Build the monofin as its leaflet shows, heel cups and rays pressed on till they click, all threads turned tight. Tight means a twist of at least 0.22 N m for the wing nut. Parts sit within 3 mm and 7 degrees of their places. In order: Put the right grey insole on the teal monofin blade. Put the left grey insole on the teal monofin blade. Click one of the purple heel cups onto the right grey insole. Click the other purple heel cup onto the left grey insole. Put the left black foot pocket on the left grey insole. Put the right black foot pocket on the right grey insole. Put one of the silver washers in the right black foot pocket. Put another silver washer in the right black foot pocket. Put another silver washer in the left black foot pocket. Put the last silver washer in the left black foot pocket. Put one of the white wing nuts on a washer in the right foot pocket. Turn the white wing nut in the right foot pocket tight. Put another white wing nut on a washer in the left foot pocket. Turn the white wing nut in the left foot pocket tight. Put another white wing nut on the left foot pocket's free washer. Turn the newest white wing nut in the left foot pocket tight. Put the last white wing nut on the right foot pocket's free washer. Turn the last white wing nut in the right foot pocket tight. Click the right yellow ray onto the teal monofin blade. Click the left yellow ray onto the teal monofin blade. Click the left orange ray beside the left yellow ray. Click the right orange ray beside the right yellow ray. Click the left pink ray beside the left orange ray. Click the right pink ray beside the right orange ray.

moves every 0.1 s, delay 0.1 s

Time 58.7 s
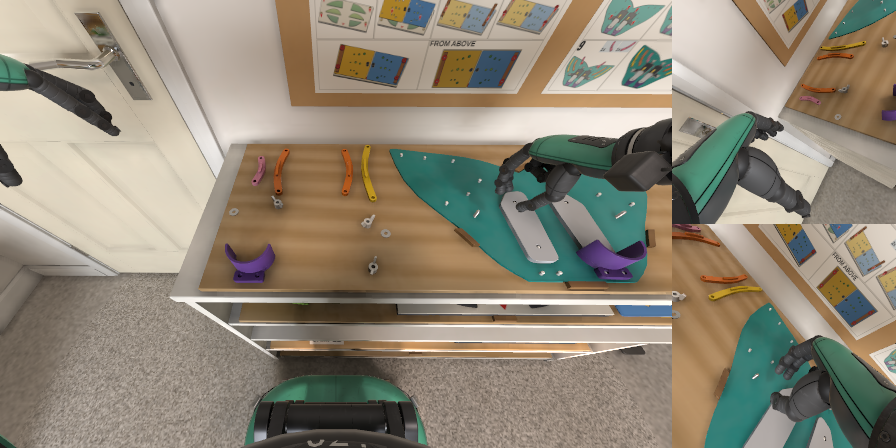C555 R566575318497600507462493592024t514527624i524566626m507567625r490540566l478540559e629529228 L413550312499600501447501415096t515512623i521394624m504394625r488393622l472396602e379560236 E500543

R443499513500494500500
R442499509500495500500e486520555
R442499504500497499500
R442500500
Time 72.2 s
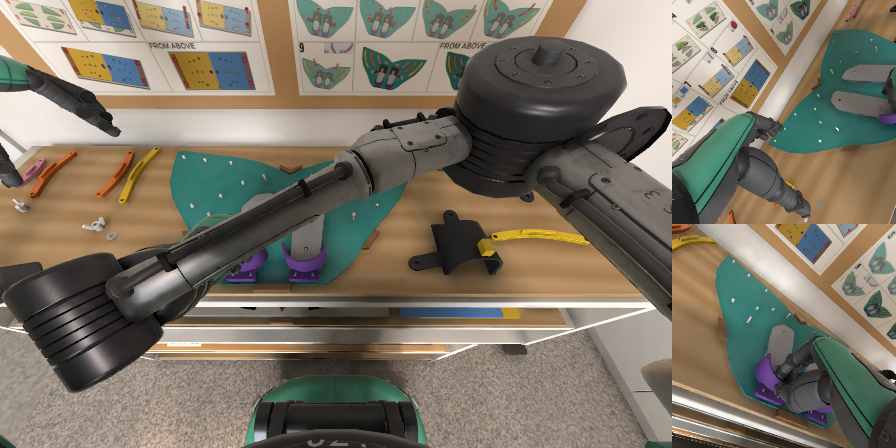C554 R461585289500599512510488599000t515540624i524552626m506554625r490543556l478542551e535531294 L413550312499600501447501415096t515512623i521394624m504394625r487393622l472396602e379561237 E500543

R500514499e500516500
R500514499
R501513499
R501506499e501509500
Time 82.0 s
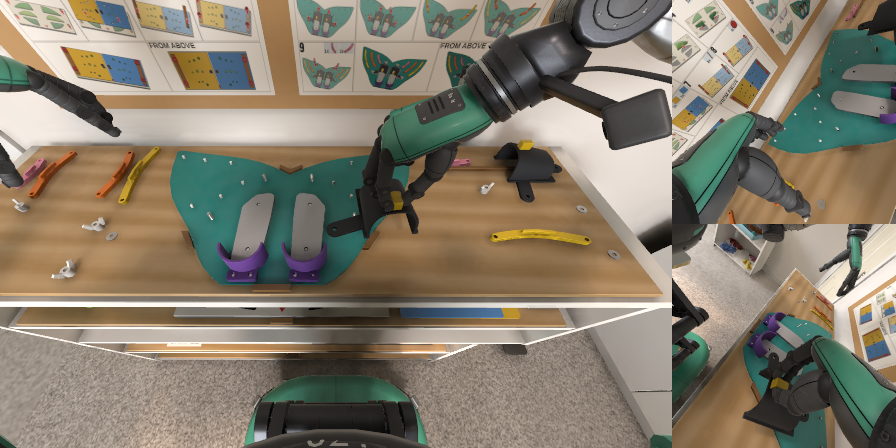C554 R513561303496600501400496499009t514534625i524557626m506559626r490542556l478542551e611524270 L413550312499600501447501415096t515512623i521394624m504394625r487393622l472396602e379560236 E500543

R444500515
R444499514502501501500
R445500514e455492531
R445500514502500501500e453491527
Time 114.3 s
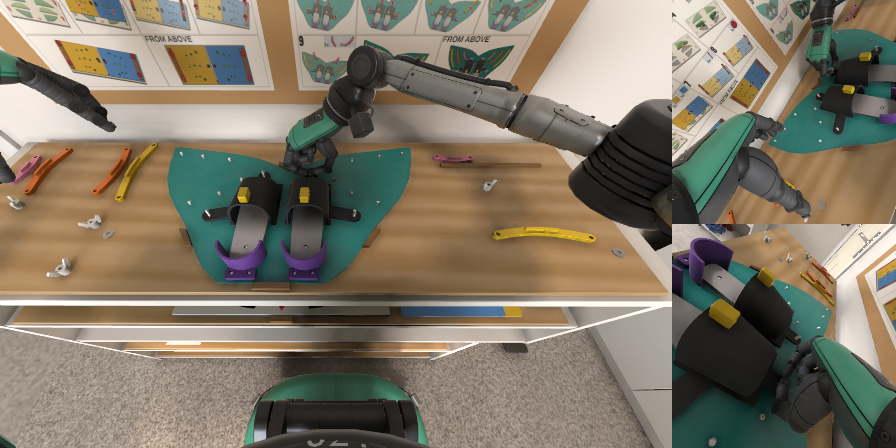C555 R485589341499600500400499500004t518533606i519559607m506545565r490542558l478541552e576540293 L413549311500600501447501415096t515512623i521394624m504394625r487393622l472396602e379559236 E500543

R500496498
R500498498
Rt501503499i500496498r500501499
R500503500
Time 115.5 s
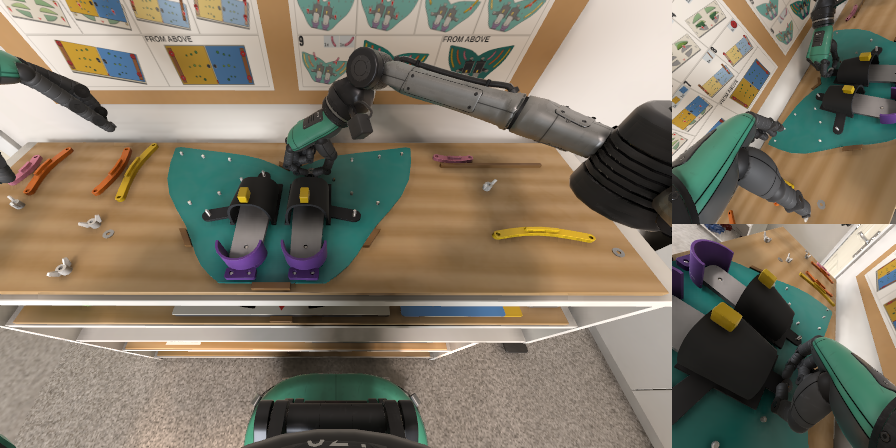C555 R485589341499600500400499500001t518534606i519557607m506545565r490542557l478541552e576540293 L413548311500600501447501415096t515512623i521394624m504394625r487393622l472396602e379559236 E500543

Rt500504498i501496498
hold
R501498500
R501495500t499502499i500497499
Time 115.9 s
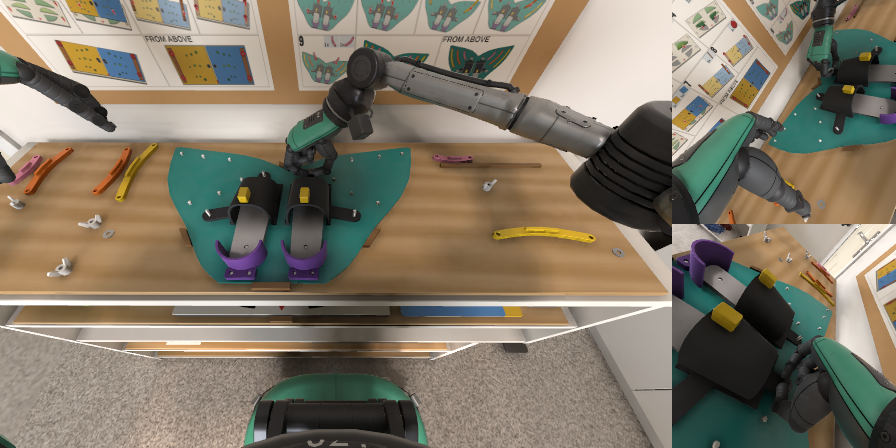C555 R485589341500600500400500500001t518534606i519557607m506545565r490542557l478541552e576540293 L413549311500600501447501415096t515512623i521394624m504394625r487393622l472396602e379559236 E500543

R500492500m500500501r500500501l500500501
R500491500m500499502r500499502
R500493500l501500502
R500496500t501502499m500500502r500499502
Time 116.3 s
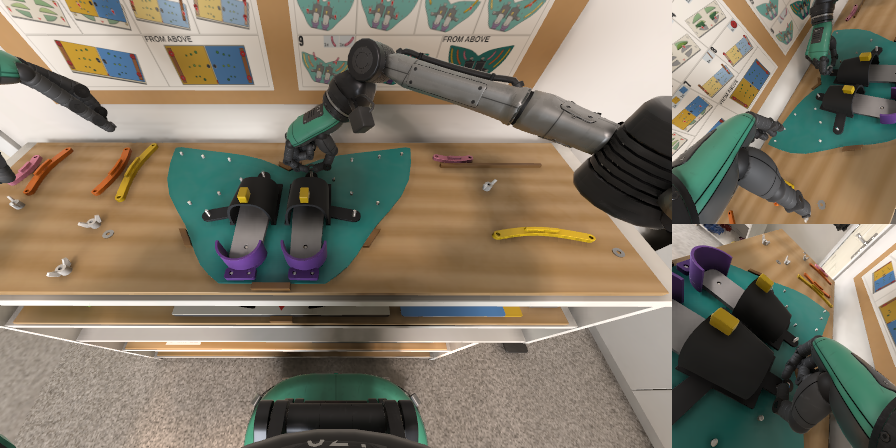C555 R486586341500600500400500500001t517534606i519556608m506544566r490542559l478541553e576539293 L413549311500600501447501415096t515512623i521394624m504394625r487393622l472396602e379559236 E500543

hold
hold
hold
R499501498
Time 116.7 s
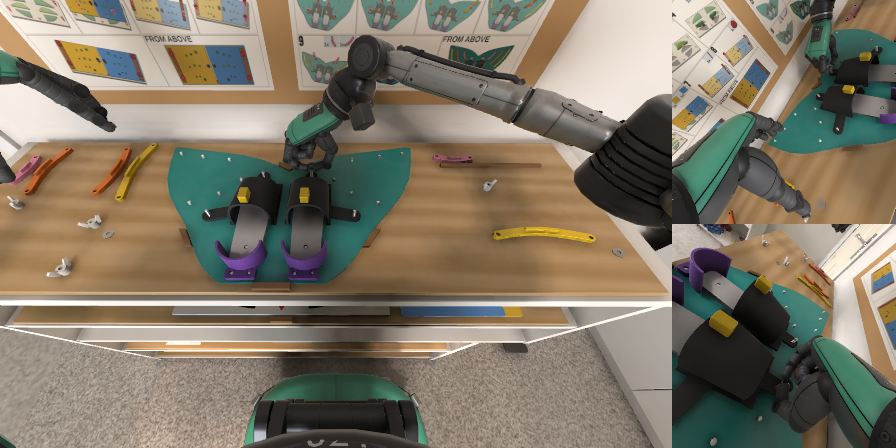C555 R485586341500600500400500500001t518534606i519556608m506544567r490541560l479541554e576539293 L413549311500600501447501415096t515512623i521394624m504394625r487393622l472396602e379559236 E500543

R499502496501500501500
R500504496
R500505498
R500506499
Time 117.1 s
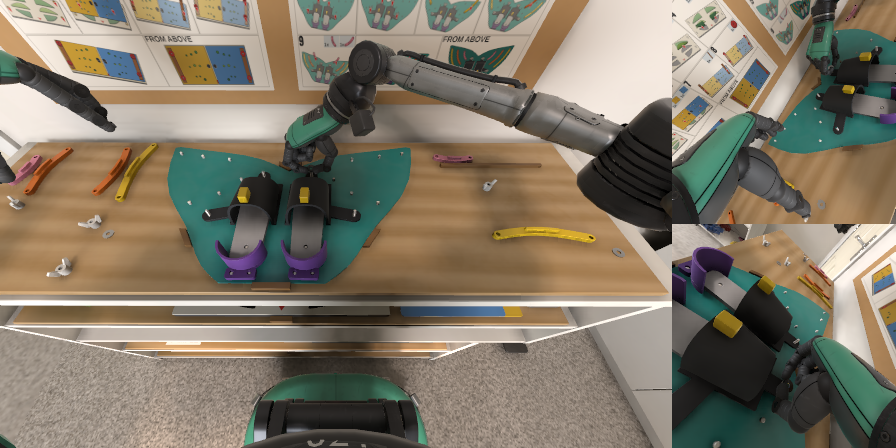C555 R485587340499600500400499501001t518534606i519556608m506544567r490541560l479541554e577540292 L413548311500600501447501415096t515512623i521394624m504394625r487393622l472396602e379559236 E500543

R499506500
R500506500
R500506500
R500506499
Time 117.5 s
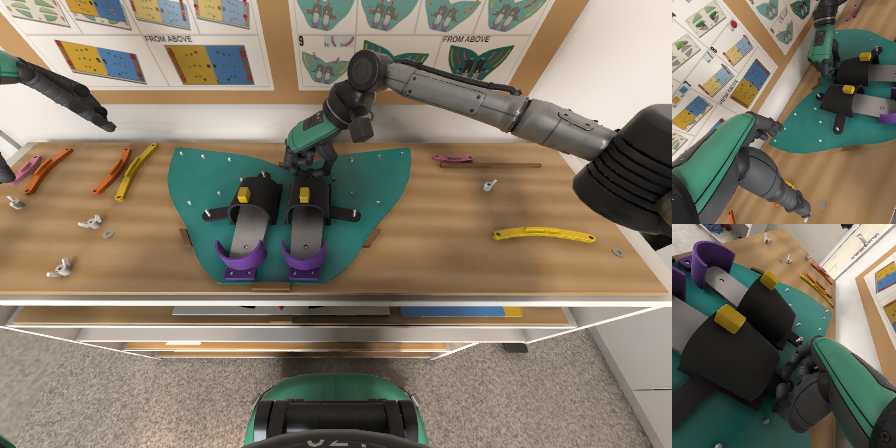C555 R485590340499600500400499500000t518535606i519555607m506544567r490541560l479541554e577541292 L413549311500600501447501415096t515512623i521394624m504394625r487393622l472396602e379559236 E500543

R500506499t500502500m500500501l500499501
R500506500i500499500
R500505500t499503501i500497501m500499507r500499506l500498505
R500500500t499504501
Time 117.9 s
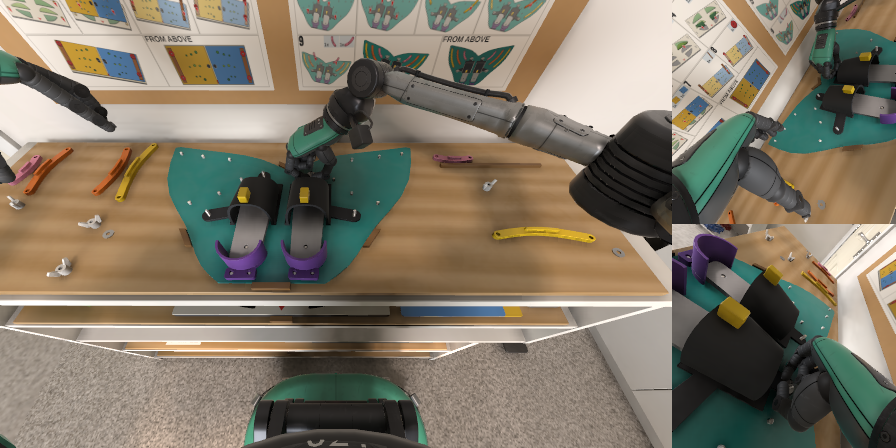C555 R485592340498600501400498500000t518537606i519553606m507544569r490541561l479539556e577542292 L413548311500600501447501415096t515512623i521394624m504394625r487393622l472396602e379559236 E500543

hold
Rt500504500
Rt500501499
R500501500t500502498i501498499m500501498r500500499l500501499
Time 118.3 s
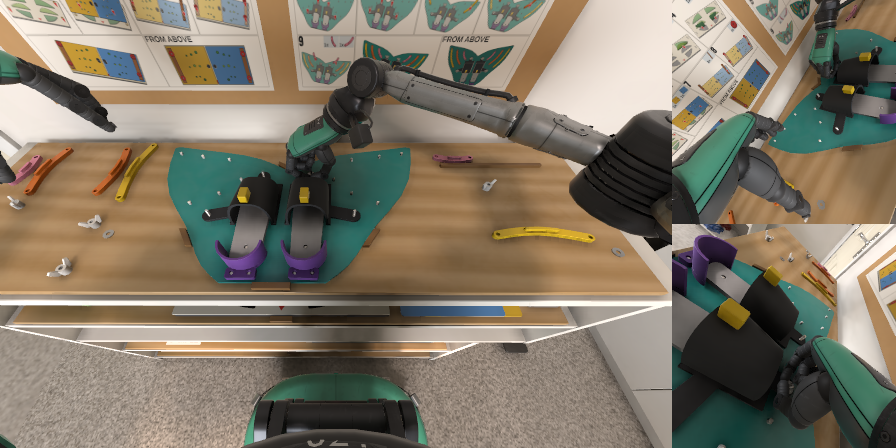C555 R485592340498600500400498500000t518539607i519552608m507543574r490540566l479539559e577542292 L413549311500600501447501415096t515512623i521394624m504394625r487393622l472396602e379559236 E500543

Rm500500497r500500497l501501498
Rr500500498
Rt500500499i500501500l501500499
Rt499494502i498508501m500500501r500500501l500500501
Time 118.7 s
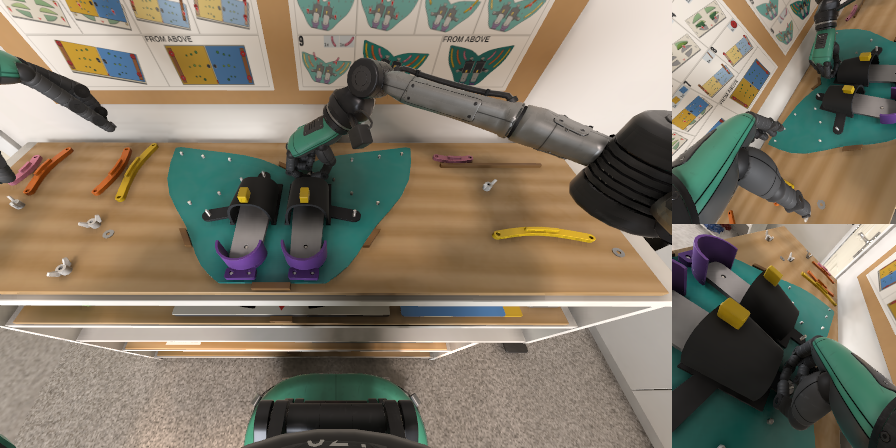C555 R485592340499600500400499501000t518539606i520551607m507543571r490540564l479539557e577542292 L413549311500600501447501415096t515512623i521394624m504394625r487393622l472396602e379559236 E500543

Rt499489501i497515501m500500503r500500502l500500502
Rt499488502i498515501
Rt499488502i498513500
Rt500491501
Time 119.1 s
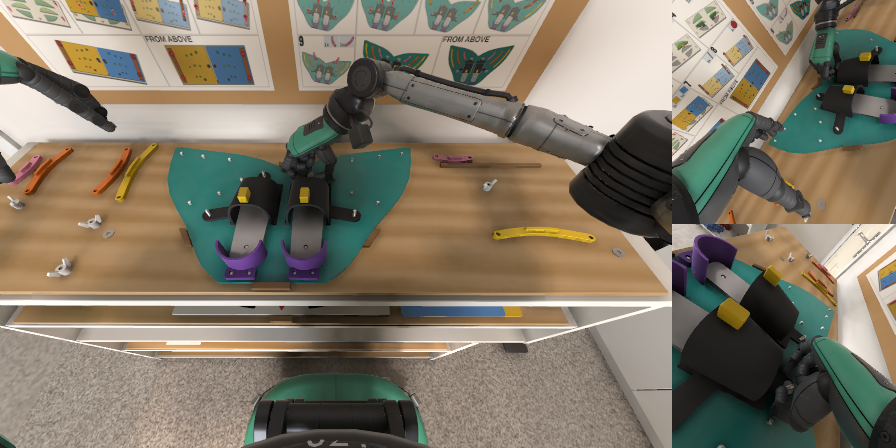C555 R485592340499600500400499500012t517528607i517567608m507543574r490540566l479539559e577542292 L413549311500600501447501415096t515512623i521394624m504394625r487393622l472396602e379559236 E500543

Rt500494500i500502500
Rt500496499i500498500
R500494500t500502499
R500486500t500503500
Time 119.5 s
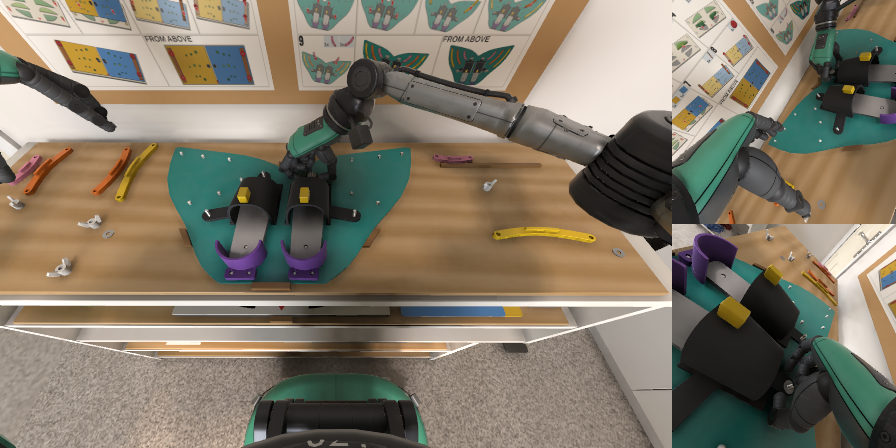C555 R485591340499600500400499500018t517523606i517568608m507543574r490540566l479539559e577542292 L413549311500600501447501415096t515512623i521394624m504394625r487393622l472396602e379559236 E500543

R503475499
R506467498t500501500i500501500
R517464495500504500500
R531466490500511500500e534481488
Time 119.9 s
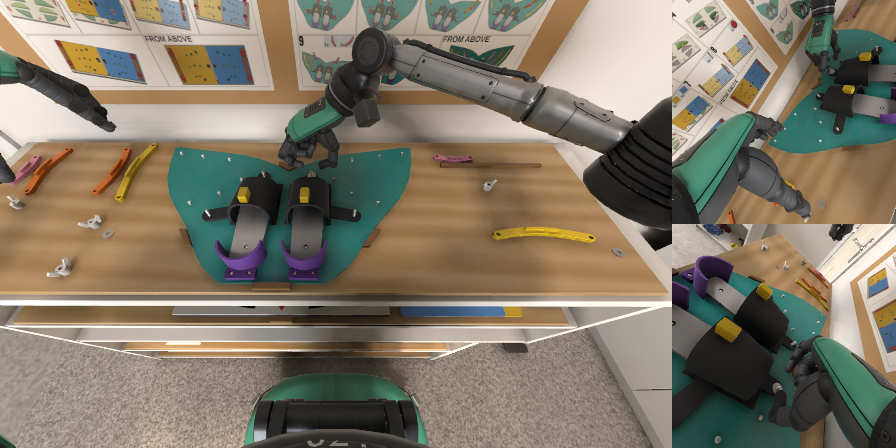C555 R488580339499600501400499502015t517525607i517568608m507543574r490540566l479539559e581537291 L413549311500600501447501415096t515512623i521394624m504394625r487393622l472396602e379559236 E500543

R544475486499516500500e547484479
R550486484499517500500e550489472
R553496483499517500500
R553499483499518500500
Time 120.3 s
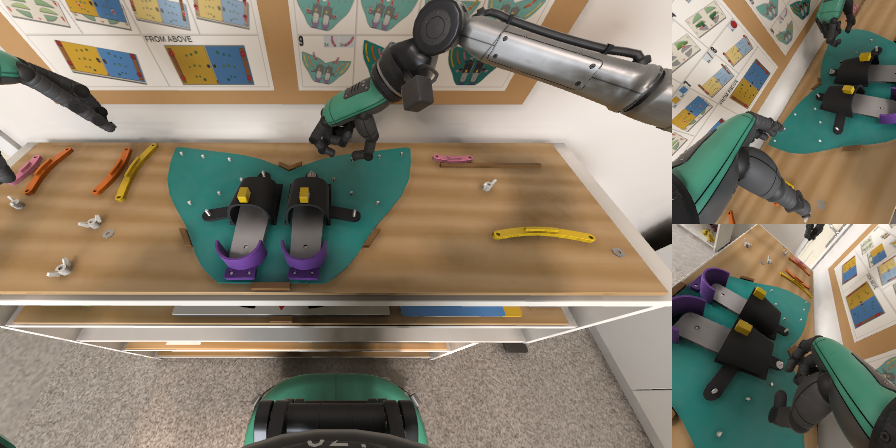C555 R507573333499600501403498525016t517525606i517569608m507543574r490540566l479539559e600532281 L413549312500600501447501415096t515512623i521394624m504394625r487393622l472396602e379559236 E500543

R554501483499518500500
R554501483499518500500
R554501483499518499500
R554501483499518499500
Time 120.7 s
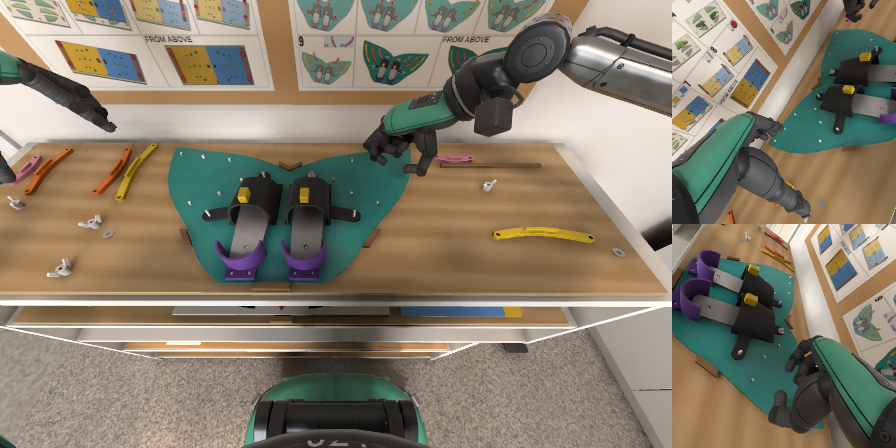C555 R529573326498600501413498549016t517525606i517569608m507543574r490540566l479539559e617532263 L413549312500600501447501415096t515512623i521394624m504394625r487393622l472396602e379560236 E500543

R554501483499518499500
R554501483499518500500
R553500483499517500500
R553500483500517500500
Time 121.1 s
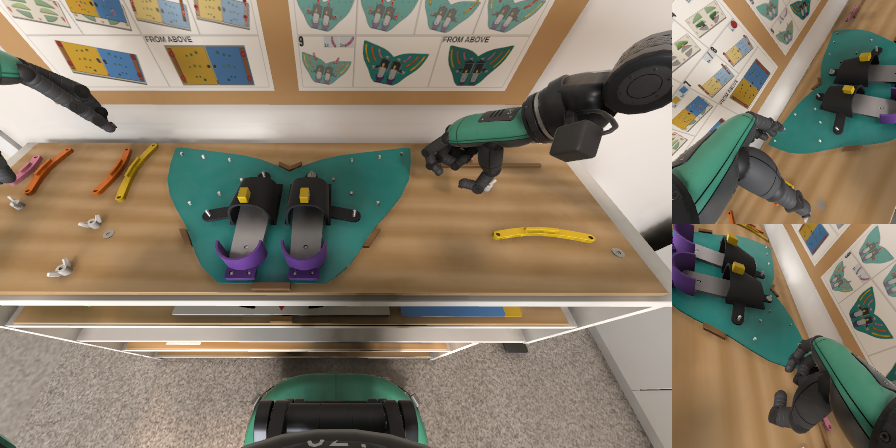C555 R551574320498600501428498569016t517525606i517569608m507543574r490540566l479539559e627531241 L413549312500600501447501415096t515512623i521394624m504394625r487393622l472396602e379560236 E500543

R553500483500518499500
R554501483499518499500
R554500483499518500500e500498452
R553500483499517500500e497501453
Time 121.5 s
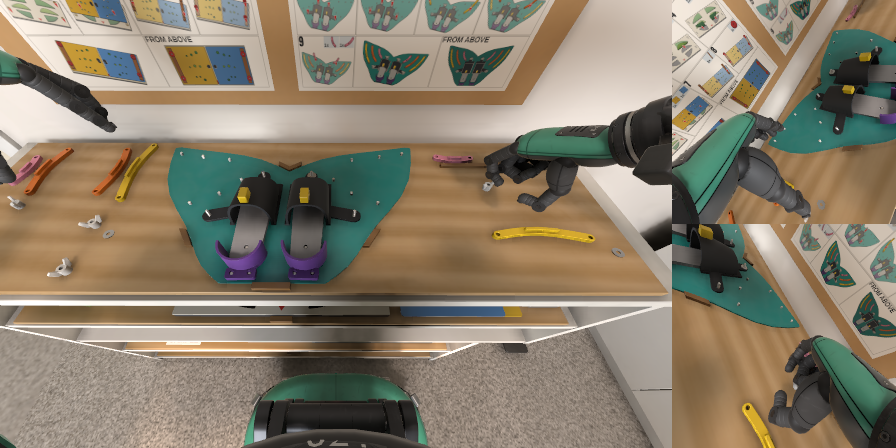C555 R573574313498600501448499585016t517525606i517569608m507543574r490540566l479539559e629529219 L413549312500600501447501415096t515512623i521394624m504394625r487393622l472396602e379559236 E500543

R553500483499517500500
R553501483499518499500
R554500483499518499500
R554501483499518499500e490498467
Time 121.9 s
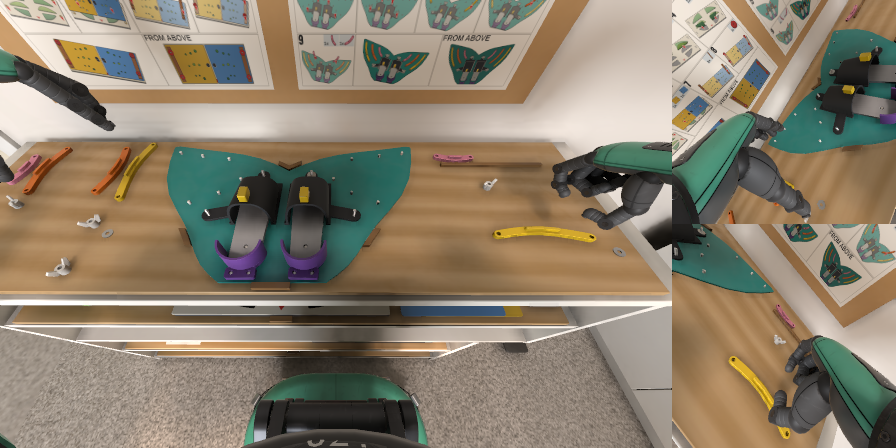C555 R595574306499600500471499596016t517525606i517569608m507543574r490540566l479539559e626528202 L413548311500600501447501415096t515512623i521394624m504394625r487393622l472396602e379559236 E500543

R552506483500518500500e489501471
R550513484500518500500e490500475
R542523487500515500500e493499484
R531532490499510499500e496498491
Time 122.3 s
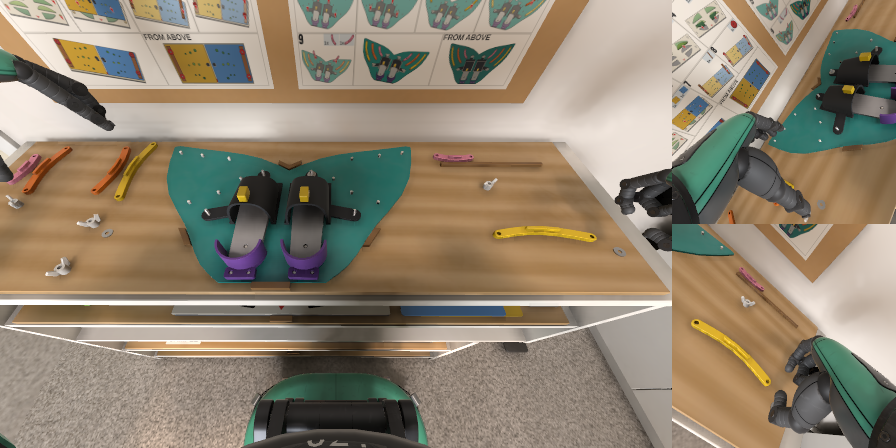C555 R615579301498600501495499600016t517525606i517569608m507543574r490540566l479539559e622528192 L413549312500600501447501415096t515512623i521394624m504394625r487393622l472396602e379559236 E500543

R517535494499505499500
R508531497
R502518500
R500507499
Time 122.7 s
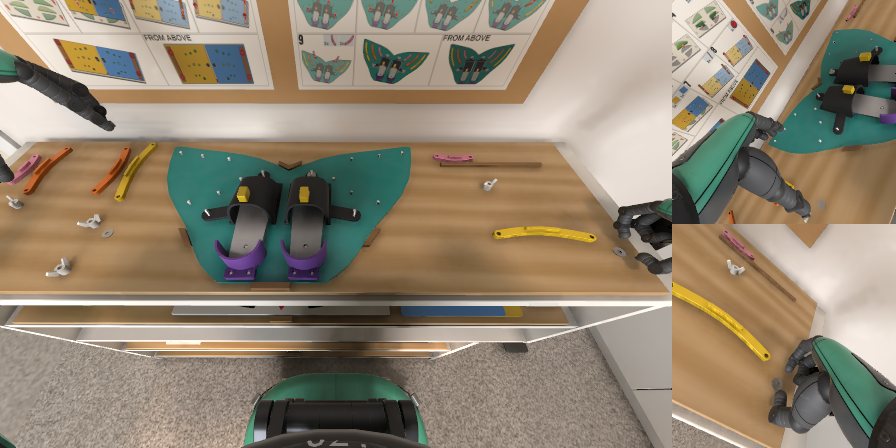C555 R620591299499600500499500600016t517525606i517569608m507543574r490540566l479539559e622527191 L413548311500600501447501415096t515512623i521394624m504394625r487393622l472396602e379559236 E500543

hold
hold
hold
R501501501501501500500
hold
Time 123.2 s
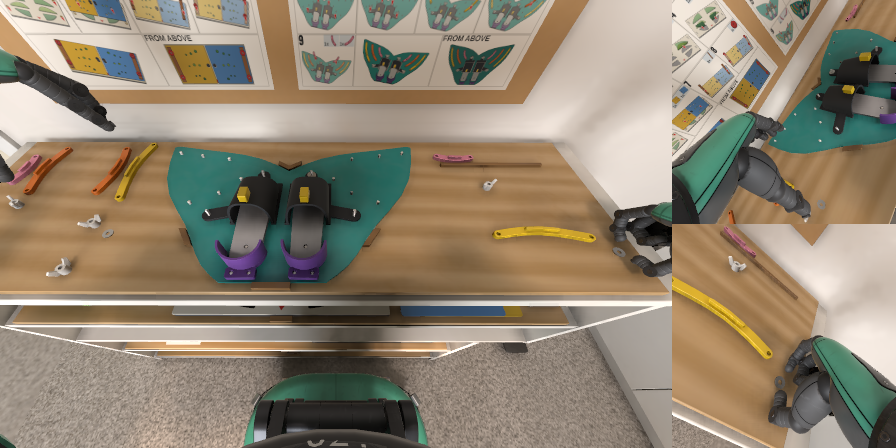C555 R620591299499600500499500600016t517525606i517569608m507543574r490540566l479539559e622527191 L413548311500600501447501415096t515512623i521394624m504394625r487393622l472396602e379559236 E500543

R501503501
R500504501
R500506500
R500506500
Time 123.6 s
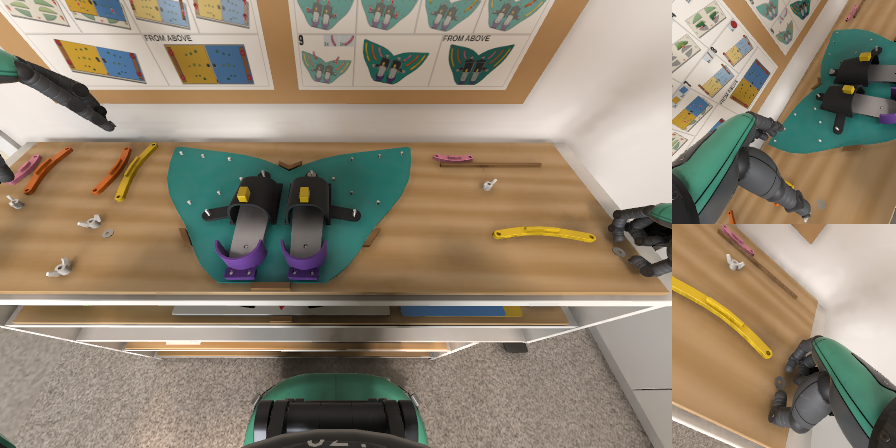C555 R620592299499600501500499600016t517525606i517569608m507543574r490540566l479539559e622527192 L413548311500600501447501415096t515512623i521394624m504394625r487393622l472396602e379559236 E500543

R500506500
R500505500
R500499500
hold
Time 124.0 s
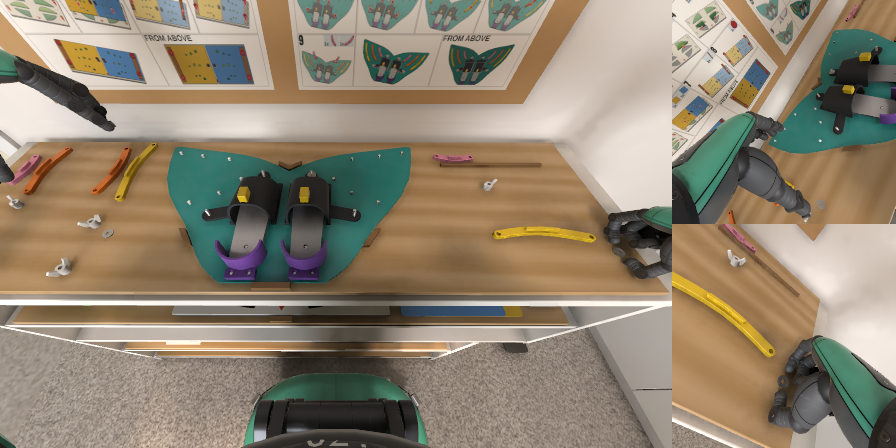C555 R620594300499600501500499600015t517525606i517568607m507543574r490540566l479539559e622527192 L413548311500600501447501415096t515512623i521394624m504394625r488393622l472396602e379559236 E500543

hold
R500500500
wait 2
Rt500502500i500499500
Rt500505500i500495500
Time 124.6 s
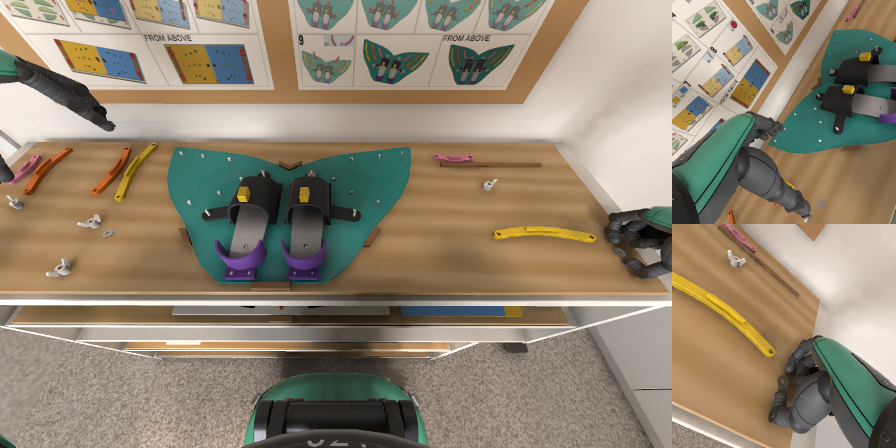C555 R620594299499600501500499600015t517525606i517568607m507543574r490540566l479539559e622527192 L413548311500600501447501415096t515512623i521394624m504394625r487393622l472396602e379559236 E500543

hold
Ri500495500
Ri500495500
Rt500501500i500495500
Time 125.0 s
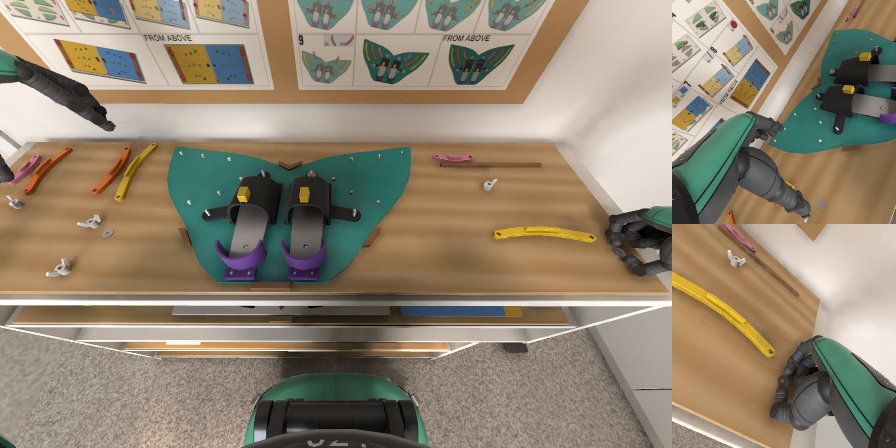C555 R620594299499600501500499600008t517530606i518563608m507543574r490540566l479539559e622527192 L413548311500600501447501415096t515512623i521394624m504394625r487393622l472396602e379559236 E500543

Rt500502500i500495500
Rt500503500i500495500
Rt500504500i500495500
Rt500500499i500499499
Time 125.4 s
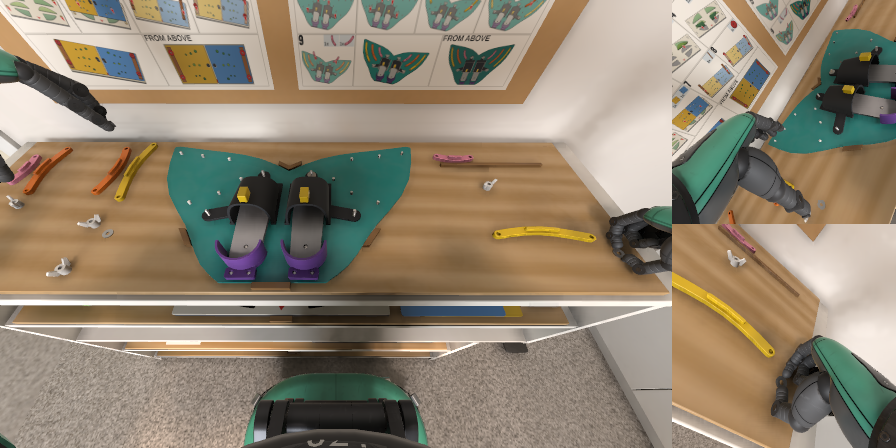C555 R620594300499600501500499600004t517532607i518559609m507543574r490540566l479539559e622527192 L413548311500600501447501415096t515512623i521394624m504394625r487393622l472396602e379559236 E500543

R500501499t501503498i501497498m500500498r500500498l500500498
Rm500500497r500500497
Rt501504498i501496498m500500497l501500497
R500501500m500500497r500500497
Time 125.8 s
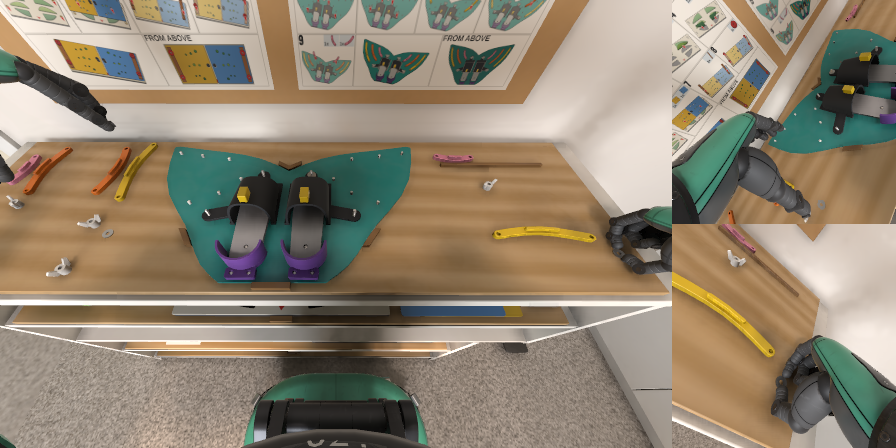C555 R620594299499600501500499600004t518532607i519559608m507543572r490540563l479539557e622527192 L413548311500600501447501415096t515512623i521394624m504394625r487393622l472396602e379559236 E500543

Rm500500497r500500497l501500498
Rt500503498m500500497l500500498
Rm500500497r500500497l500500498
hold
Rm500500497r500501498l500501498
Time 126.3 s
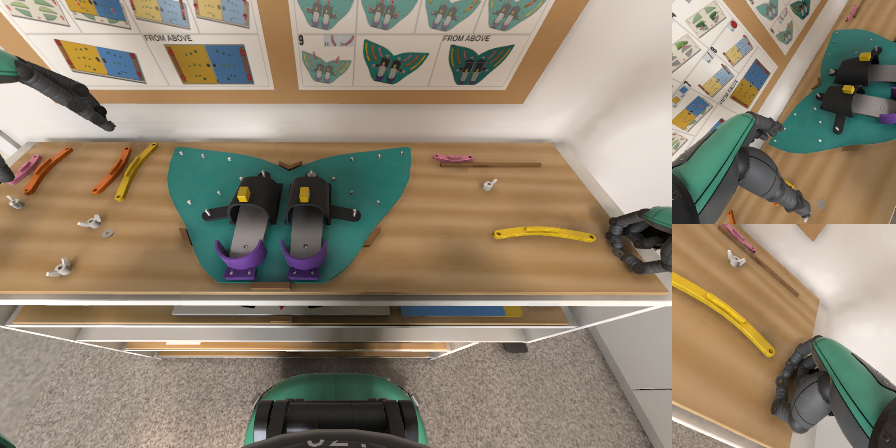C555 R620594299499600501500499600004t518532607i519559608m507543567r490540559l479540554e622527192 L413548311500600501447501415096t515512623i521394624m504394625r487393622l472396602e379559236 E500543

hold
hold
R500496500m500501499r500501499l500501499
R499489501
R493479504
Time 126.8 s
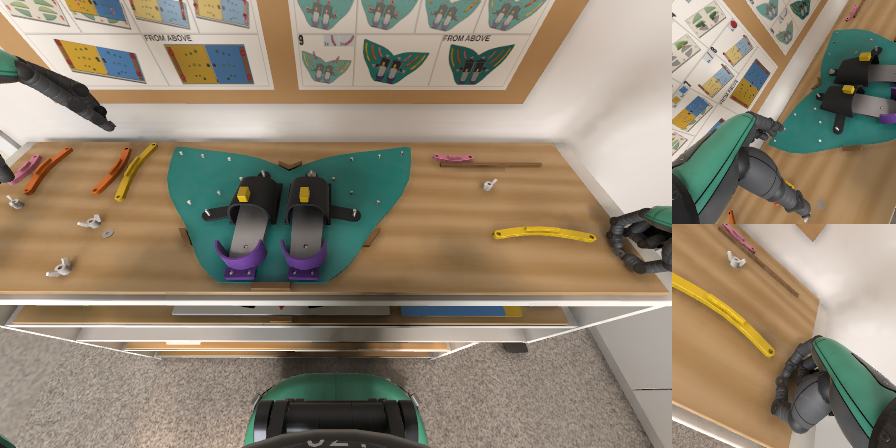C555 R620592299499600501500499600004t518532607i519559608m507544565r490541558l478541552e622527192 L413548311500600501447501415096t515512623i521394624m504394625r487393622l472396602e379559236 E500543

R484474507
R470478514500498500500
R459485519500497500500
R452493522500496500500e511505527
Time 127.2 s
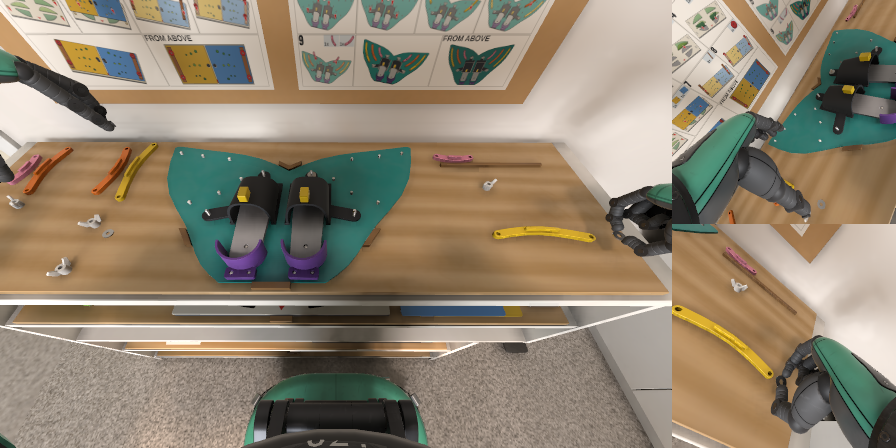C555 R609584304499600501498499600004t518532607i519559608m507544565r490541558l478541552e624526196 L413548311500600501447501415096t515512623i521394624m504394625r487393622l472396602e379559236 E500543

R450497522500496500500
R449499520500496500500
R449499518500497500500
R448499516500497500500
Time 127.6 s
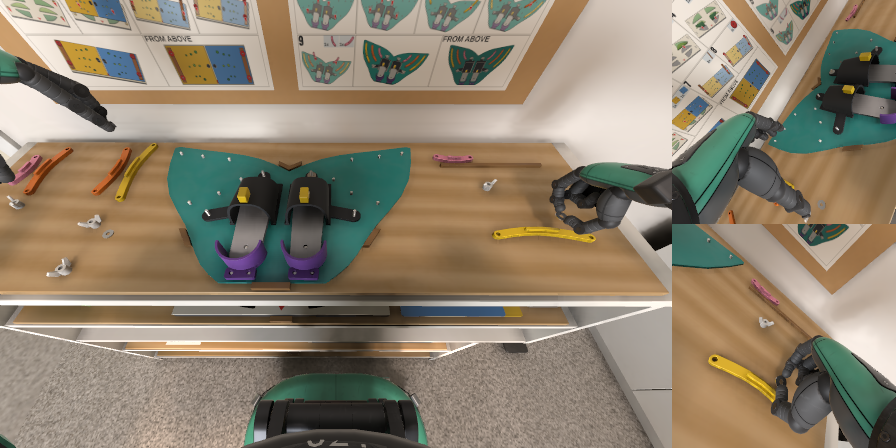C555 R589583312499600500493499600004t518532607i519559608m507544565r490541558l478541552e628528211 L413548311499600501447501415096t515512623i521394624m504394625r487393622l472396602e379559236 E500543

R448499515500496500500
R447500513500496500500
R447499511501496500500
R447499509501497500500
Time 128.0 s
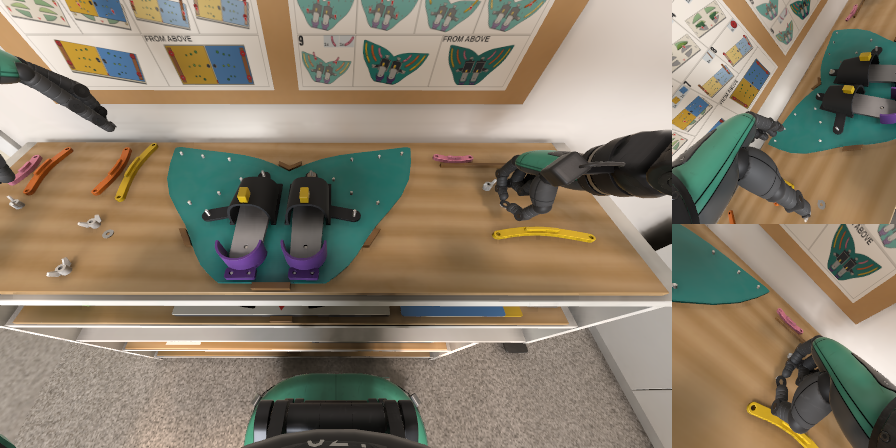C555 R567583317499600500487499599004t518532607i519559608m507544565r490541558l478541552e629531229 L413548311499600501447501415096t515512623i521394624m504394625r487393622l472396602e379559236 E500543

R447499508500497500500
R446499507500496500500e486506553
R446500505500496500500e482505552
R446499502501496500500e478503550
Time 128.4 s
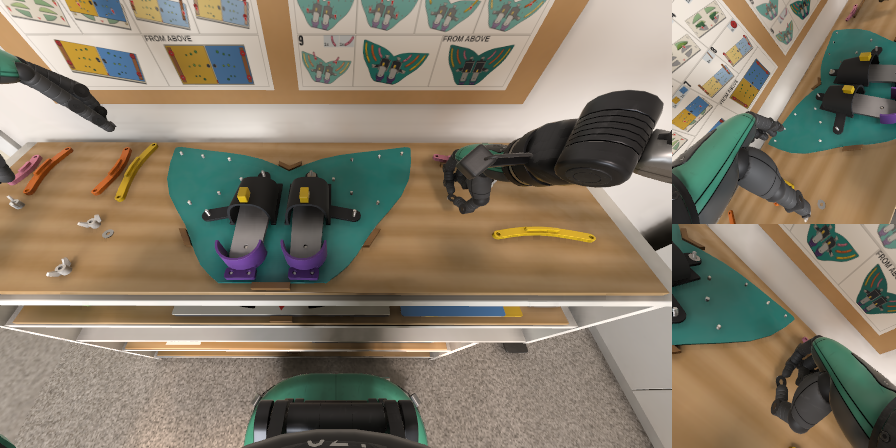C555 R545583320499600500482500598004t518532607i519559608m507544565r490541558l478541552e623533250 L413548311499600501447501415096t515512623i521394624m504394625r487393622l472396602e379559236 E500543

R446499500500496500500e476504548
R446499498500496500500e471505547
R446501496500497500500e467504545
R449502495501497500500e466503540
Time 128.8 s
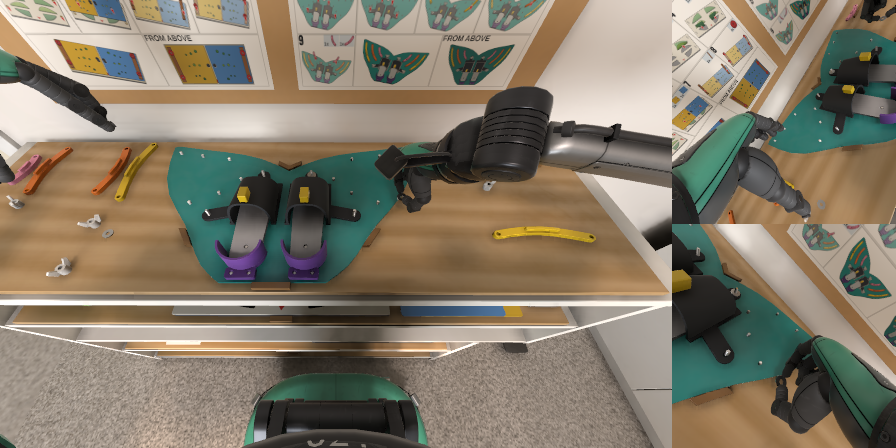C555 R523583319500600500477500597004t518532607i519559608m507544565r490541558l478541552e612535270 L413548311499600501447501415096t515512623i521394624m504394625r487393622l472396602e379559236 E500543

R454504494501497500500
R466508495
R477510496500499500500
R489508498
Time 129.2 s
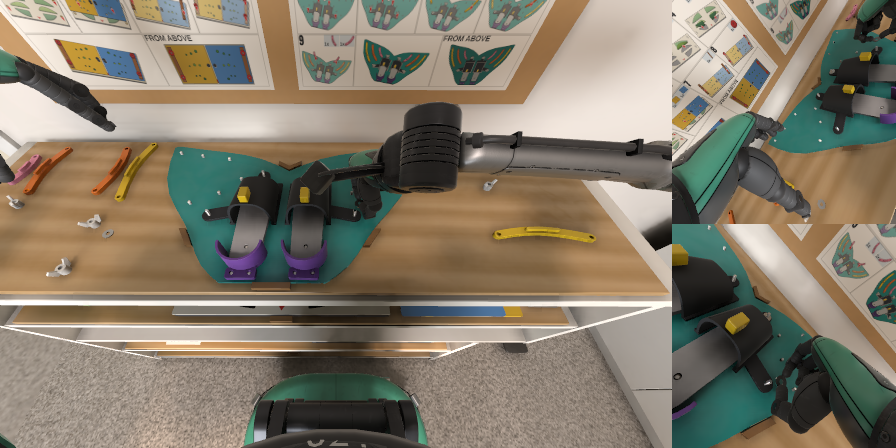C555 R508585317500600501475499597004t518532607i519559608m507544565r490541558l478541552e600537280 L413548311500600501447501415096t515512623i521394624m504394625r487393622l472396602e379559236 E500543

R497503499500499501500
hold
hold
hold
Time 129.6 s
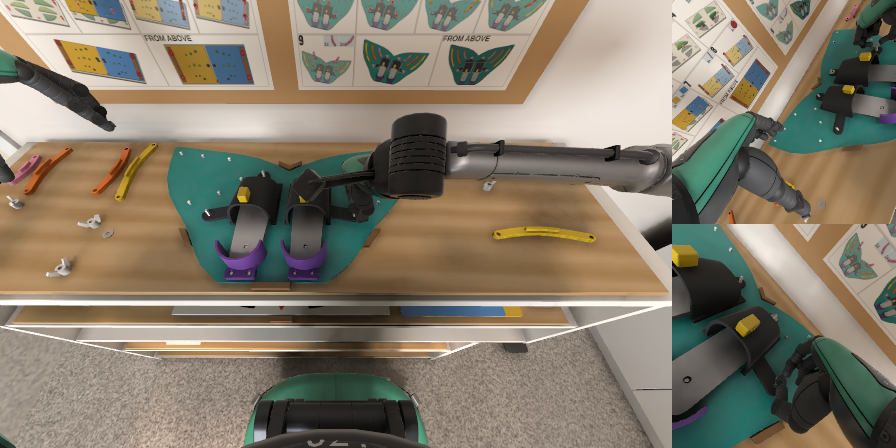C555 R507586317499600501474499597004t518532607i519559608m507544565r490541558l478541552e600538281 L413548311500600501447501415096t515512623i521394624m504394625r487393622l472396602e379559236 E500543

R501501500
R503503500500500501500
R503504499
R501504499
R500505500
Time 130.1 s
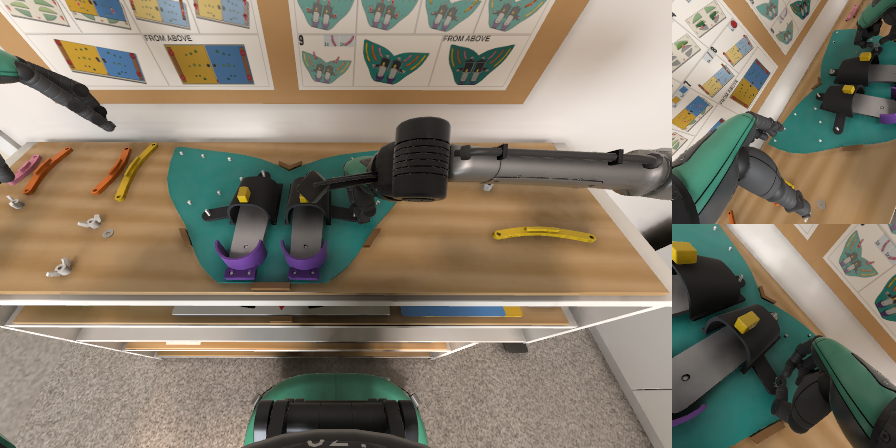C555 R508587317498600501474499597004t518532607i519559608m507544565r490541558l478541552e601538280 L413548311500600501447501415096t515512623i521394624m504394625r487393622l472396602e379559236 E500543

R500506500
R500506500
R500506500
R500506500
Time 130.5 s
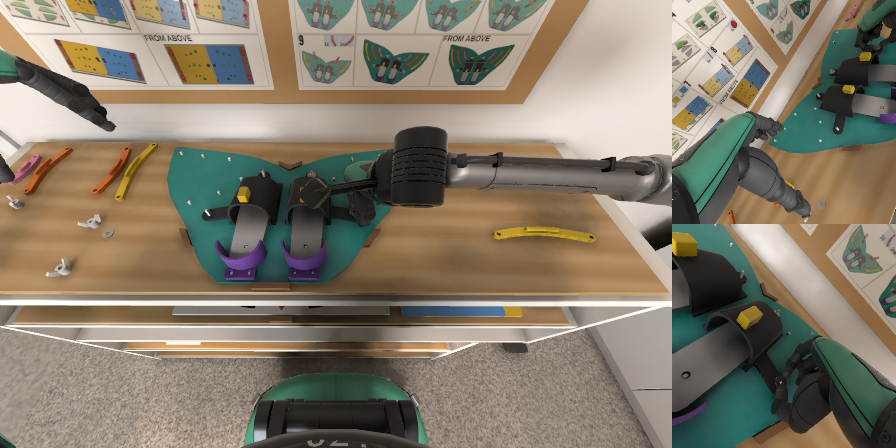C555 R508590317498600501474499597004t518532607i519559608m507544565r490541558l478541552e601540280 L413548311500600501447501415096t515512623i521394624m504394625r487393622l472396602e379559236 E500543

R500506499
R500505499
R500504500
R500500500
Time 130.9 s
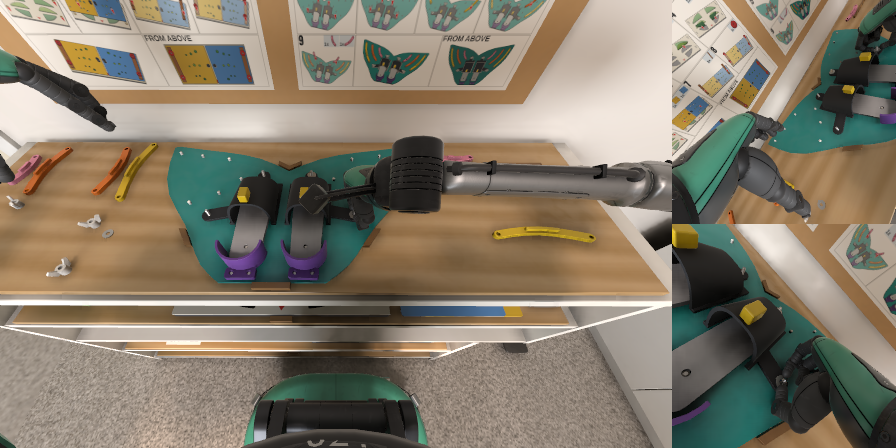C555 R508592317498600501474499597004t518532606i519559608m507544565r490541558l478541552e601541280 L413548311500600501447501415096t515512623i521394624m504394625r487393622l472396602e379559236 E500543

hold
Rt499503499i501494498r499501499
hold
hold
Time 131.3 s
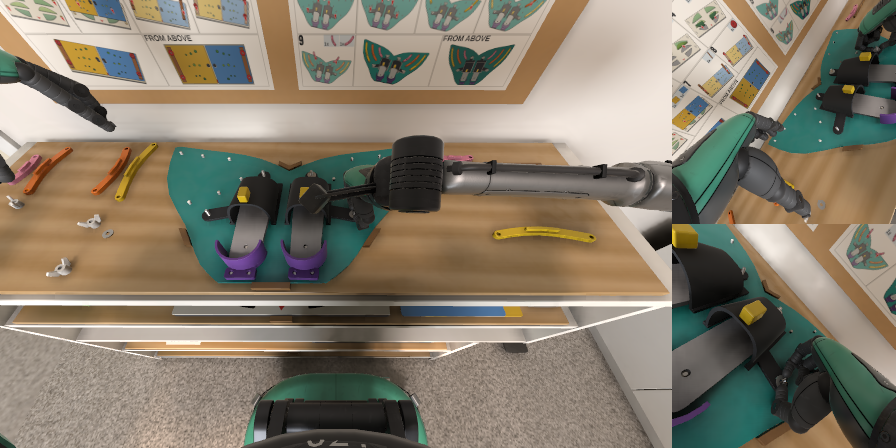C555 R508592317498600501474499597004t518532607i519559608m507544565r490542557l478541552e601541279 L413548311500600501447501415096t515512623i521394624m504394625r487393622l472396602e379559236 E500543

hold
hold
Li498500500m500512501r500507501l500501501
Li496500500m500543488r500533498l501518507
Li495500500m501559464r501562474l505549500
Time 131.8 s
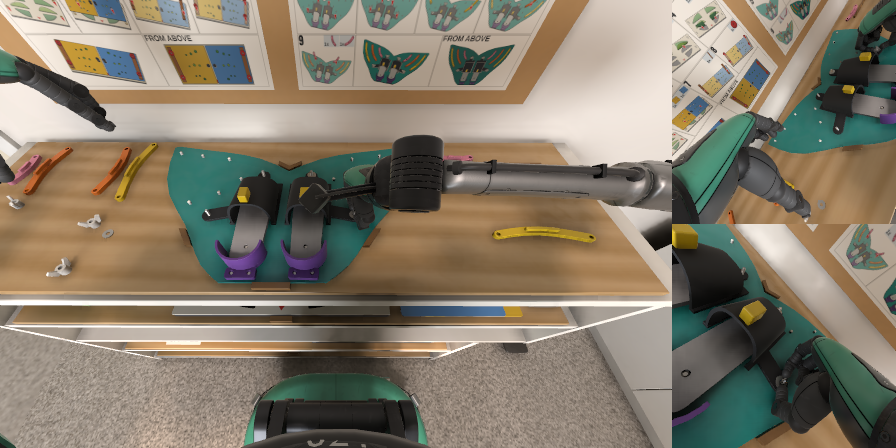C555 R508592317498600501474499597004t517532607i519559608m507544565r490542557l478541552e601541280 L413548311500600501447501415095t515512623i519394624m504410625r487404623l472400604e379559236 E500543

Lm502546454r502556453l507563474
Li498500500m502521464r501532450l505545454
Lm501505484l501518459
Lm501502493r501501488l500500479
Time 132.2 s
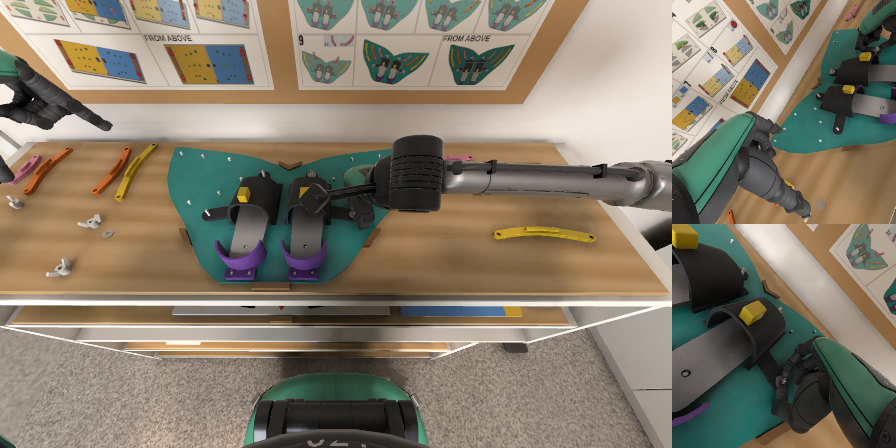C555 R508592317498600501474499597004t517532607i519559608m507544565r490542557l478541552e601541280 L413548311500600501447501415072t515512623i516395624m506456579r490460571l478462567e379559236 E500543

Lm500501495r500500495l501500496
Rt499502499i500497499 L499501500t500495501i500505501l501500497
Rt500501500i500499500 L497504499500501500500t500490501i500511501
Rt500499500i500501500 L495508498500502500500t500488501i500512501
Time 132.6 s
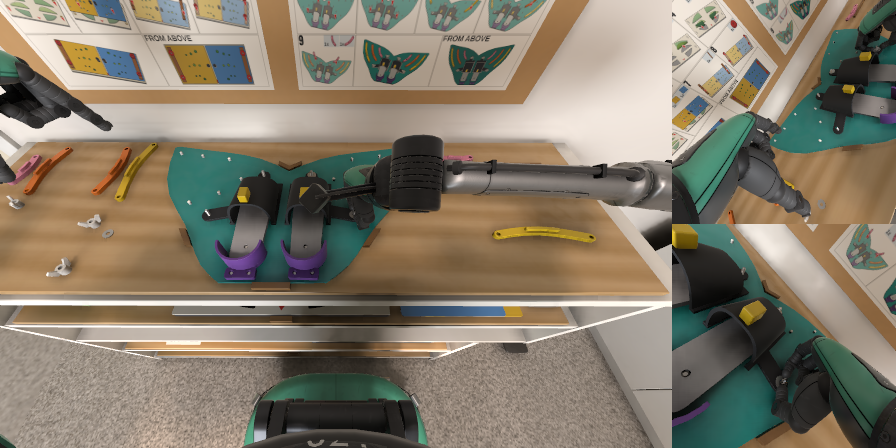C555 R508592317498600501474499597004t517532607i518559608m507544565r490542557l478541552e601541280 L412549311500600501447501415064t515507624i516400625m506457574r490460566l479461560e379560236 E500543

Rt500498500i500502500 L493511497500503500500t500489500i499513496
Rt500497500i500503500 L492513497500503500500t500489494i500513487e500505488
Rt500496500i500504500 L491514497500503500500t500488487i501513483e499502486
R500496500t500492500i499510500m500499503r500500502l500499502 L491514497499503500500t500488483i501510486
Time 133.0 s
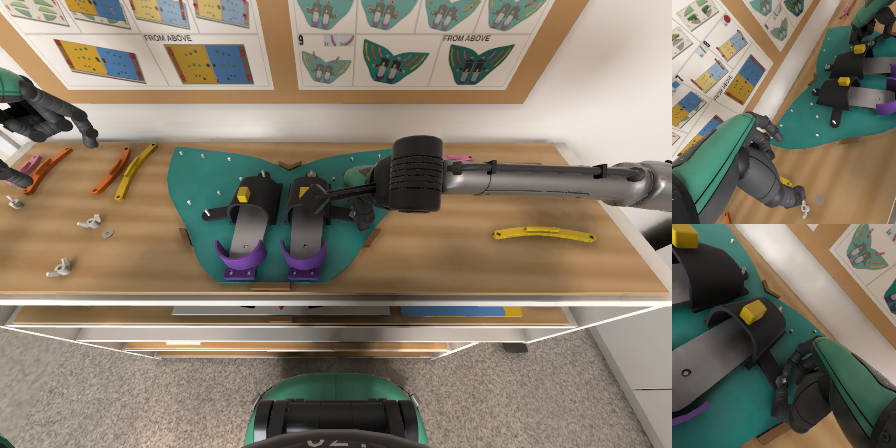C555 R508592317498600501474499597008t517530607i519561608m507544565r490542557l478541552e601541280 L409554310500600501443501418039t515492619i516419614m506457574r490460566l479461560e380563232 E500543

R500489500i499510500m500500506l500499504 L491514497500503500500t501491487i501510494
R500479500t500498500i499505500m500499507r500498506 L491515497500503500500t501489493i501509499
R501469500t500502500i499500500m500500506r500500504l500500503 L491514496500503500500t501490498i500505500
R502460500r500501504 L491514496499503501500t500496499
